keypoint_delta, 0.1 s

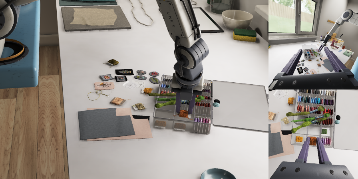R 170 644 1016, 6 92 39, 99 0 -16, 24. L -187 384 1363, 87 7 -48, -46 -23 -86, 80. Camera 708, 2 50 87, 100 -4 0

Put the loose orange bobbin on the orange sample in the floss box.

R501501500505501500496501501 L500500500
